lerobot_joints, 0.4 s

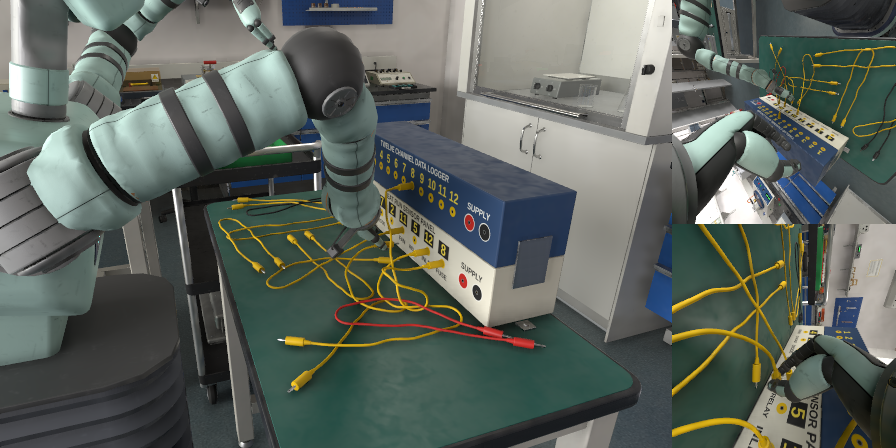R joints 126 32 -130 98 -8 -21 98, 584 38 55, 64 3 -77, 1 100 5, 1, tips 14 30 104, 14 50 106, 6 38 53. L joints 144 103 -91 102 151 -100 -45, 463 350 402, 64 28 -71, 0 93 37, 8, tips 12 -25 104, 13 -54 105, 6 -37 63. Torso joints 177. Base. Camera 218 -733 458, 31 87 -39, 94 -34 -1
{"right_j1.pos": 126.2, "right_j2.pos": 32.1, "right_j3.pos": -129.8, "right_j4.pos": 98.5, "right_j5.pos": -8.0, "right_j6.pos": -20.6, "right_j7.pos": 97.9, "right_grip.pos": 2, "right_thumb_x.pos": 14.1, "right_thumb_y.pos": 29.7, "right_thumb_z.pos": 104.1, "right_index_x.pos": 13.8, "right_index_y.pos": 49.5, "right_index_z.pos": 105.6, "right_middle_x.pos": 5.8, "right_middle_y.pos": 37.9, "right_middle_z.pos": 52.6, "left_j1.pos": 144.4, "left_j2.pos": 103.1, "left_j3.pos": -91.2, "left_j4.pos": 102.3, "left_j5.pos": 151.1, "left_j6.pos": -100.0, "left_j7.pos": -44.7, "left_grip.pos": 10, "left_thumb_x.pos": 12.4, "left_thumb_y.pos": -25.1, "left_thumb_z.pos": 104.2, "left_index_x.pos": 12.9, "left_index_y.pos": -54.5, "left_index_z.pos": 105.2, "left_middle_x.pos": 5.5, "left_middle_y.pos": -36.7, "left_middle_z.pos": 62.5, "t1.pos": 176.7, "forward.pos": 0.0, "left.pos": 0.0, "turn_left.pos": 0.0}

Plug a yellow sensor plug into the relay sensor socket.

{"right_j1.pos": 125.2, "right_j2.pos": 31.9, "right_j3.pos": -129.5, "right_j4.pos": 95.3, "right_j5.pos": -11.0, "right_j6.pos": -18.0, "right_j7.pos": 98.9, "right_grip.pos": 0, "right_thumb_x.pos": 14.0, "right_thumb_y.pos": 37.7, "right_thumb_z.pos": 102.1, "right_index_x.pos": 14.1, "right_index_y.pos": 42.1, "right_index_z.pos": 103.6, "right_middle_x.pos": 5.8, "right_middle_y.pos": 37.9, "right_middle_z.pos": 52.6, "left_j1.pos": 144.6, "left_j2.pos": 103.1, "left_j3.pos": -91.1, "left_j4.pos": 102.3, "left_j5.pos": 151.3, "left_j6.pos": -100.4, "left_j7.pos": -44.5, "left_grip.pos": 10, "left_thumb_x.pos": 12.4, "left_thumb_y.pos": -24.5, "left_thumb_z.pos": 104.6, "left_index_x.pos": 12.7, "left_index_y.pos": -54.2, "left_index_z.pos": 105.4, "left_middle_x.pos": 5.2, "left_middle_y.pos": -36.6, "left_middle_z.pos": 61.8, "t1.pos": 175.7, "forward.pos": 0.0, "left.pos": 0.1, "turn_left.pos": 0.0}
